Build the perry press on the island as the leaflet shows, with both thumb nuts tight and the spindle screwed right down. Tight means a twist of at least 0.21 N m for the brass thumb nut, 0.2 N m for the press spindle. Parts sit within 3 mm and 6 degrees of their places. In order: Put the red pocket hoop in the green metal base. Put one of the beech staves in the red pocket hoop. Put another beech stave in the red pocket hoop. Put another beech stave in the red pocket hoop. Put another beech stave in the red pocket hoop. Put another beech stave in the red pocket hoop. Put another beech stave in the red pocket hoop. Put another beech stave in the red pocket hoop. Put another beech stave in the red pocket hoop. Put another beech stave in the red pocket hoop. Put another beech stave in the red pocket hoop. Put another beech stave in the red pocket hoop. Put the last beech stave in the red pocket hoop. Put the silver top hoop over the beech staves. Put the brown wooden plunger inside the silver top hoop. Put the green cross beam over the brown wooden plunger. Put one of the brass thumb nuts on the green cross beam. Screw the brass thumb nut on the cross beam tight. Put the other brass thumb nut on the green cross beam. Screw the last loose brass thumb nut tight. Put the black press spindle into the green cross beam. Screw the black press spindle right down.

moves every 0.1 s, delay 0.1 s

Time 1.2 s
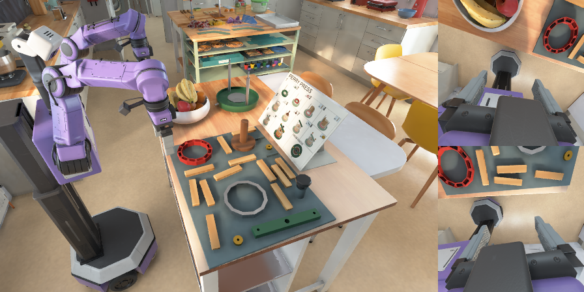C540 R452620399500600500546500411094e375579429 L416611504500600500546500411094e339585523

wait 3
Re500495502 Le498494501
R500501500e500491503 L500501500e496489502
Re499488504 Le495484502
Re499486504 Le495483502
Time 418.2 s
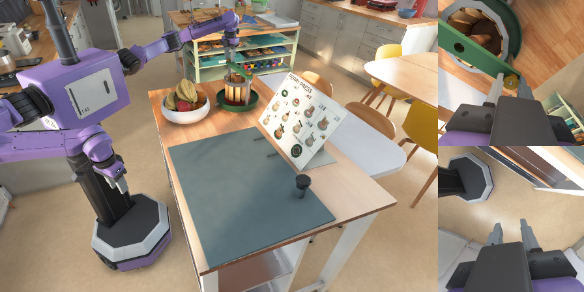C540 R409661390504600507586500449038e329588359 L511634612500600500424500565031e433599592

L500500500500509500500
L500500500500507500500
hold
hold
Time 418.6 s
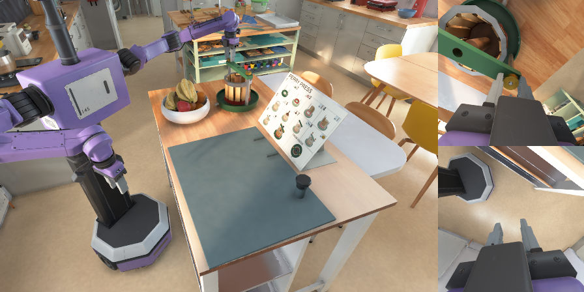C540 R409661390504600507586500449038e329588359 L511634612499600500430500571031e433599592

hold
L500500500500505500500
L500500500500508500500
L500500500500512500500
L500500500500512500500
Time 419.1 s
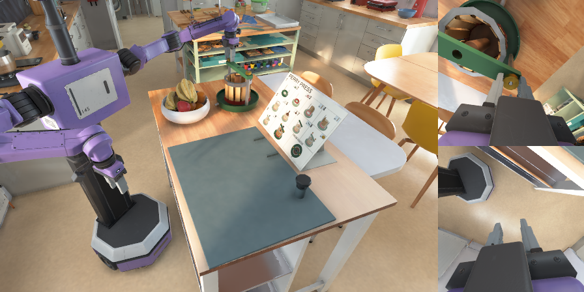C540 R409661390504600507586500449038e329588359 L511634613500600500433500574031e433599592

hold
hold
L500500500500502500500
hold
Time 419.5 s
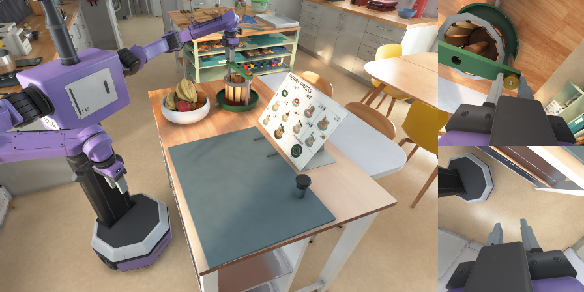C540 R409661390504600507586500449038e329588359 L511634613500600500441500580031e433599592

hold
hold
L500500500500506500500
L500500500500512500500
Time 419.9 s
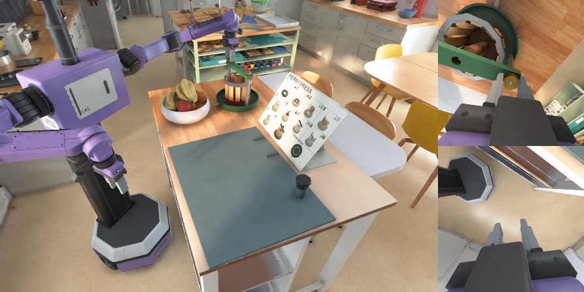C540 R409661390504600507586500449038e329588359 L512634613500600500441500581031e433599592

L500500500500517500500
L500500500500517500500
L500500500500512500500
hold
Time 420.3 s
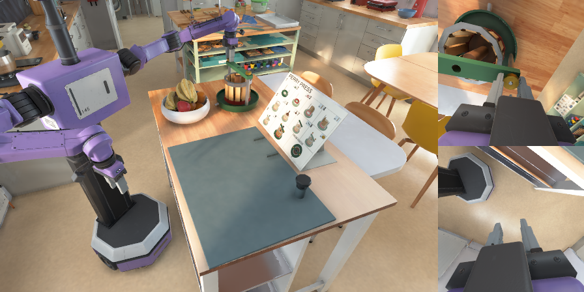C540 R409661390504600507586500449038e329588359 L512634613500600500456500590030e433599592

hold
hold
L500500500500505500500
L500500500500509500500
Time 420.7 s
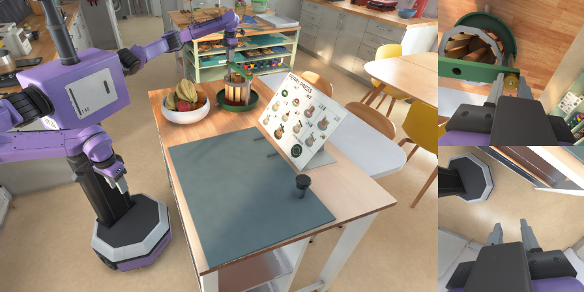C540 R409661390504600507586500449038e329588359 L512634613500600500460500591029e433599592

L499500500500514500500
L499500500500517500500
L499500500501519500500
L499500500500517500500
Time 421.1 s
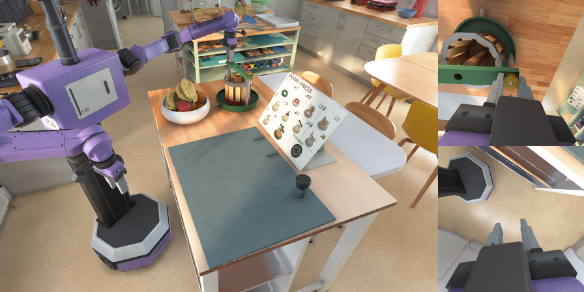C540 R409661390504600507586500449038e329588359 L512634613500600500473500596030e433599592

L500500500500512500500
hold
hold
hold
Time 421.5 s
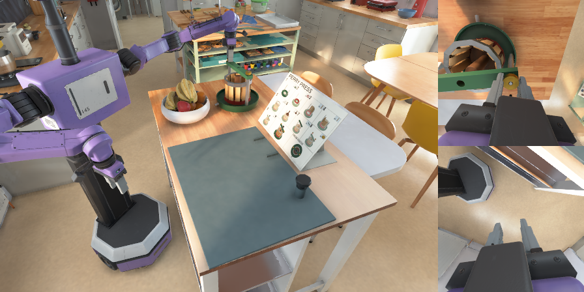C540 R409661390504600507586500449038e329588359 L512634612500600500485500599031e433599592

hold
L500500500500501500515
L500500500500501500511
hold
hold
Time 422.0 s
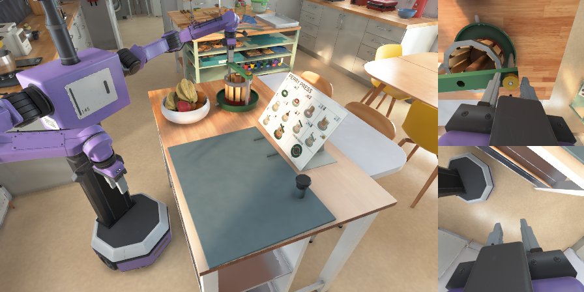C540 R409661390504600507586500449038e329588359 L512634613500600500486500599041e433599592

L499498500
L499496500
L499491499
L499483497
L496481488
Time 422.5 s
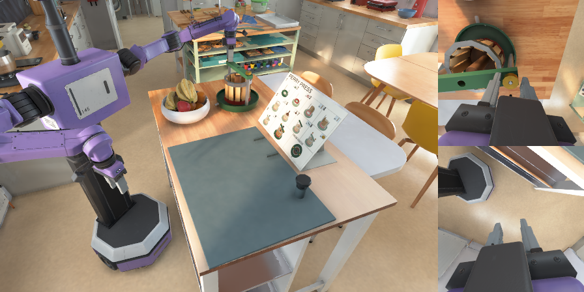C540 R409661390504600507586500449038e329588359 L511632612500600500486500599042e433598592

L491485475500501500500
L486493460500502500500
L481498447500503500500
L478500439500503500534
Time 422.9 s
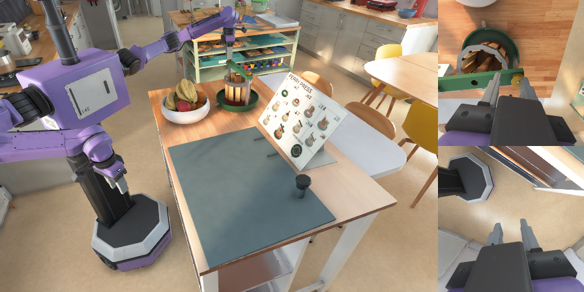C540 R409661390504600507586500449038e329588359 L509628606500600500487500599042e431601594

L476500434500503501500e488519509
L475500433500503501500e490510507
L474500433500503501500
L475500433499503501500
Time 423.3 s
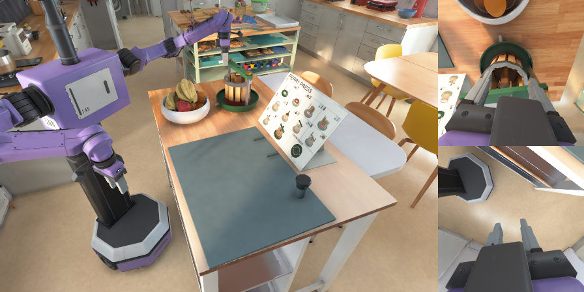C540 R409661390504600507586500449038e329588359 L502628585501600501491499600076e427609597

L475501433499503501500
L475501432499503501500
L475501432499504501500
L475501432
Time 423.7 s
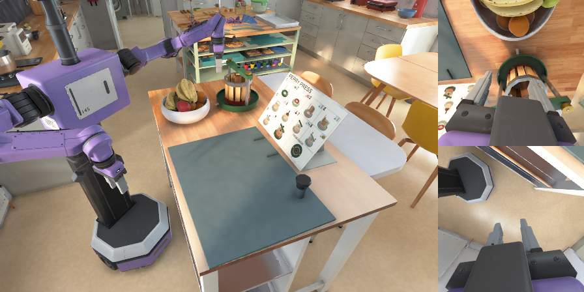C540 R409661390504600507586500449038e329588359 L494628563501600502494499600076e426609597

L475502432499504501500
L475509433499503501500
L476520436499503501500
L479528444499503501500
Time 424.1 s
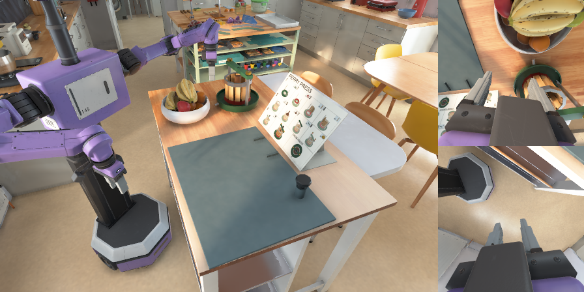C540 R409661390504600507586500449038e329588359 L486628540500600501498499600076e430604595

L484530457
L489524472
L494514485
hold
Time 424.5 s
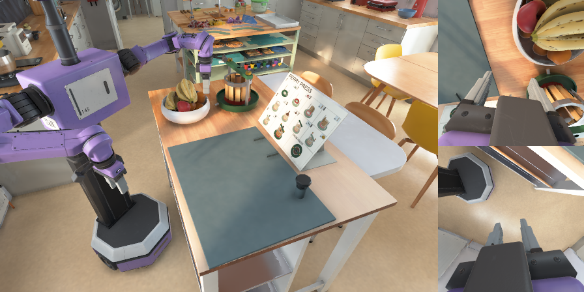C540 R409661389504600507586500449038e329588359 L480637525500600501501499600076e434600592

hold
hold
hold
B500500497
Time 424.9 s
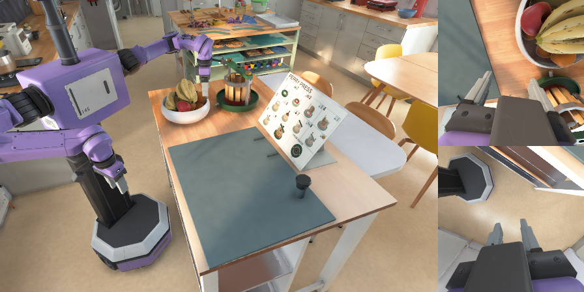C540 R409661390504600507586500449038e329588359 L479639523500600501501499600076e434600591

B500500488
B500500473
R499500499 L500500499 B500500458
L499500498500501499500 B500500446
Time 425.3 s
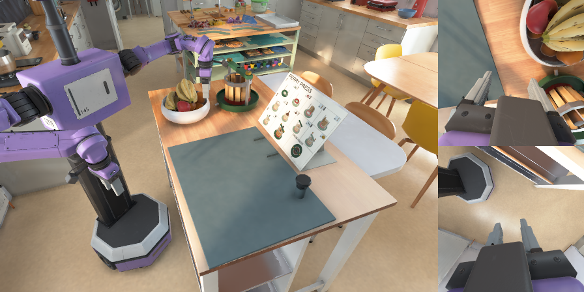C540 R404661387505600506583500445038e325588359 L481639517499600500506500600076e437600588

R498500498 L499500497 B500500437
B500500429
B500500423
R499500500 B500500421
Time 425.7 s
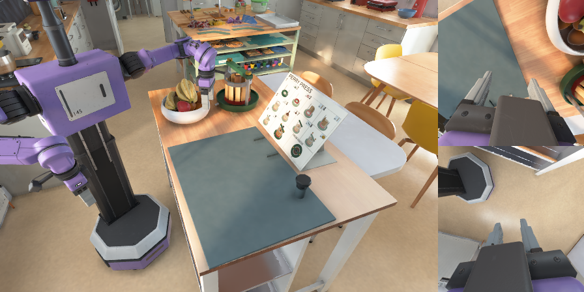C540 R383661376506600505572500430038e302589364 L483639490500600500525500597076e452600570

B500500422
B500500426
B500500431
B500500440
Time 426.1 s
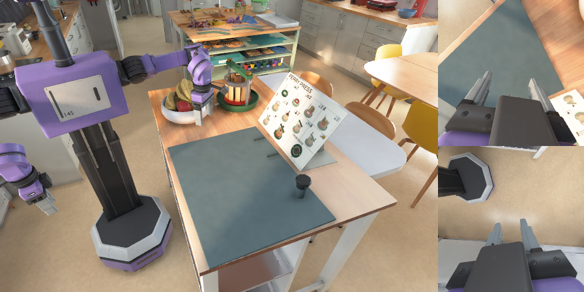C540 R357661370507600504555500416038e275589376 L479639459500600500545500589076e467600544

B500500451
R501500501 L501500501 B500500464
B500500478
R502500501 L501500502 B501500492
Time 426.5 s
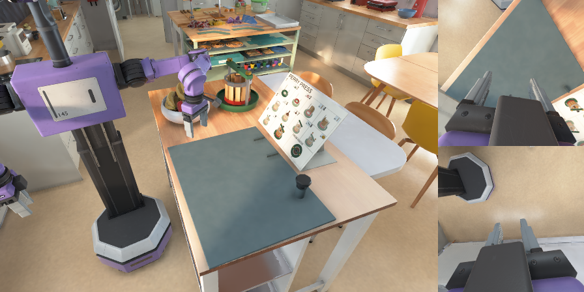C540 R341661369508600503543500410038e258589387 L473639441501600500557499582076e473600525

L501500502 B509500500
R502499500 B521500503
L502501498 B535500504
B546500505
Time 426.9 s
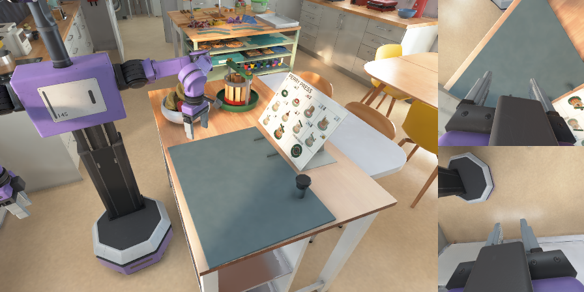C540 R343660365508600502543499410038e259589385 L475638438501600499557500582076e475601520

B556500506
B563500506
B566501507
B566501507
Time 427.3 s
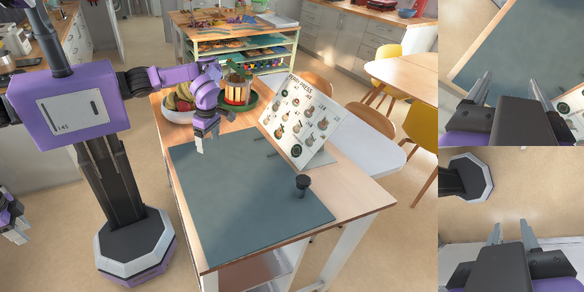C540 R357661340507600503545500411038e274588357 L488639414501600500555500583076e487600497

B563500505
B557500503
B548500504
B537500505
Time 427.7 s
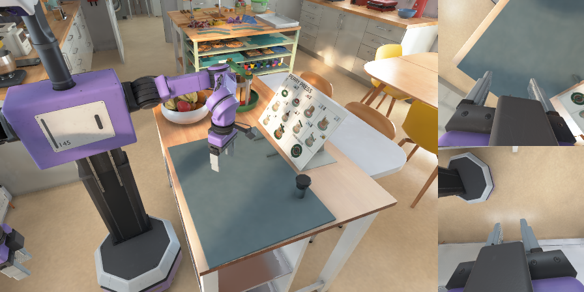C540 R369661320507600504546500411038e283588340 L499639396500600500554499584076e496600481

B524500502
B511500501
hold
hold
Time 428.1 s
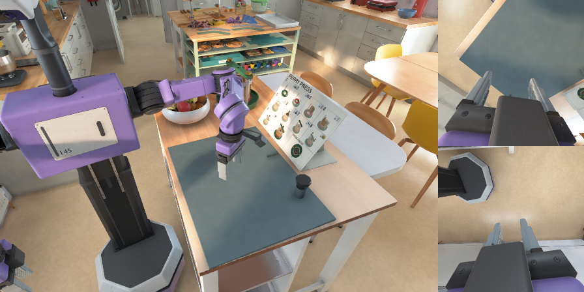C540 R374661312507600504546500411038e289588329 L504639389500600500554499584076e501600472

hold
hold
hold
hold
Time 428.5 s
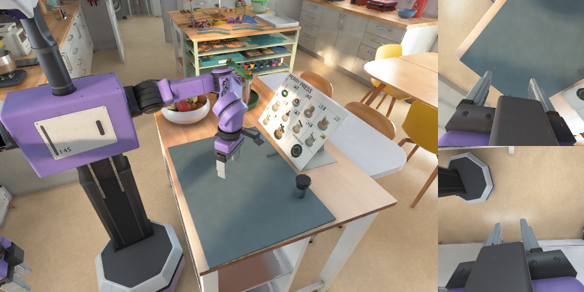C540 R373661313507600503546500411038e289588329 L503639390501600500554500584076e500600472

hold
hold
L507500502
L517500503
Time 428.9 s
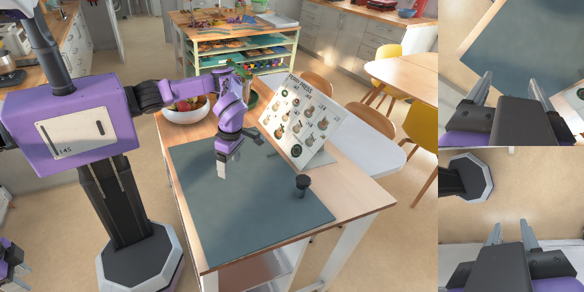C540 R373661313507600503546500411038e289588329 L503639390501600500554500584076e500600472

L534500507
L549500510
L560500513500499500500
L566500514
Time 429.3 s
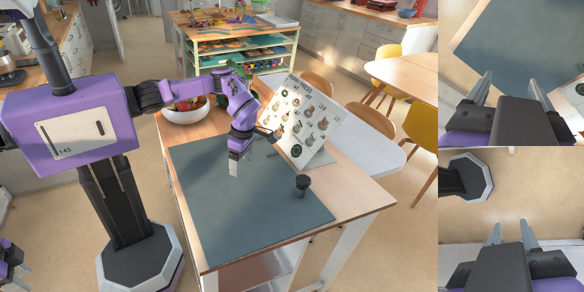C540 R373661313507600503546500411038e289588329 L515639392500600500554500584076e500601473

L568500514
L569500514
L569500514500499499500
L569501515
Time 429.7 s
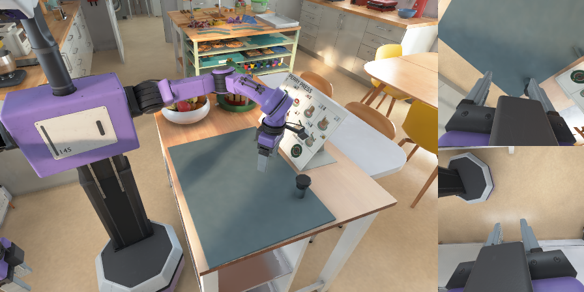C540 R373661313507600503546500411038e289588329 L537639397499600500553500585076e501600471

L569505515
L568512514
L561527512
L552541510
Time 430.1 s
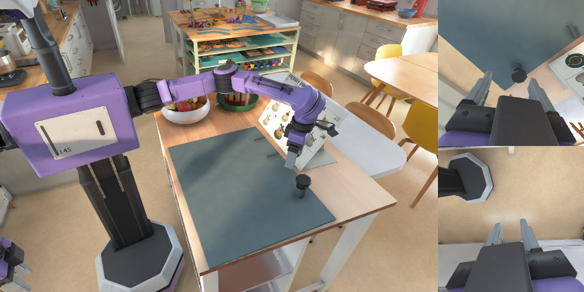C540 R373661313507600503546499411038e289588329 L560641402499600500553500585076e502595463

L536548507
L521545504
L509532502
L503518501
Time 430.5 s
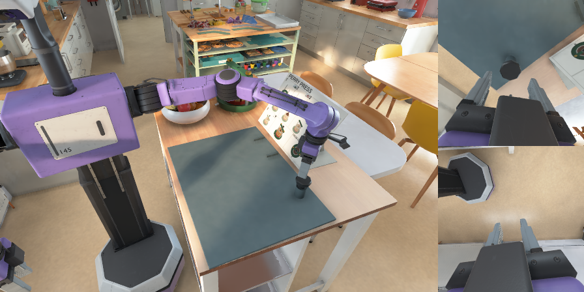C540 R374661313507600503546500411038e289588329 L572658404499600500553500585076e504597453

hold
hold
L500501499
hold
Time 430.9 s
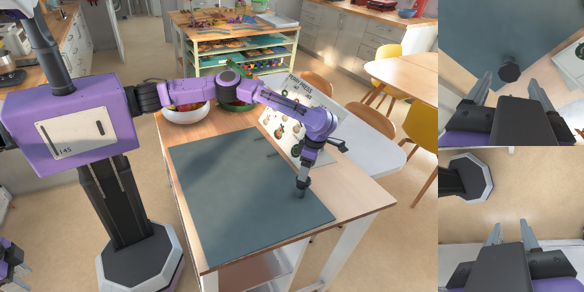C540 R373661313507600503546500411038e289588329 L572659404500600500553500585076e504598453

hold
hold
L500499500500502500500
L500499500500506500500
L500500499500512500500
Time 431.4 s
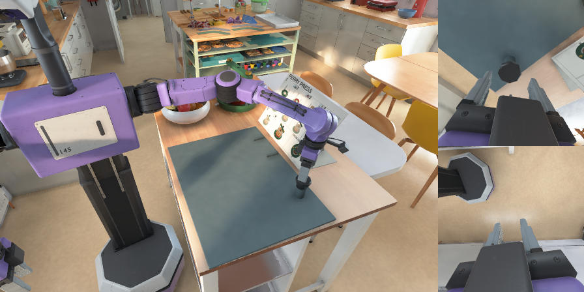C540 R373661313507600503546500411038e289588329 L572659404500600500553500585076e504598453

L500501498500516500500
L500508498500517500500
L500516498500515500500
L500527499500511500500
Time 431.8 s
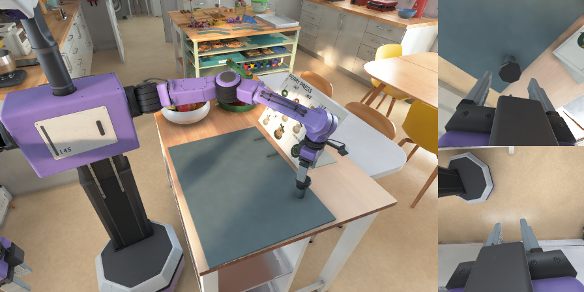C540 R373661313507600503546500411038e289588329 L572660404500600500566500576076e504598452

L500533499e501513497
L500528500
L500518500
hold
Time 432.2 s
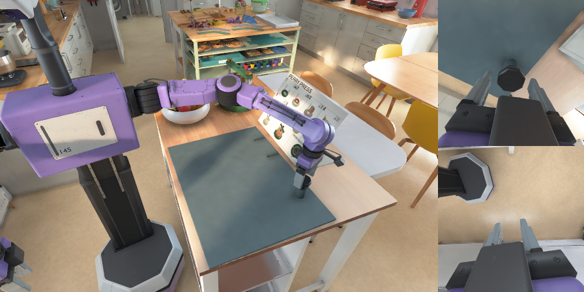C540 R373661313507600503546500411038e289588329 L572670403500600500573500569076e504602451

hold
hold
L500500500500500500460
L500500500500500500460
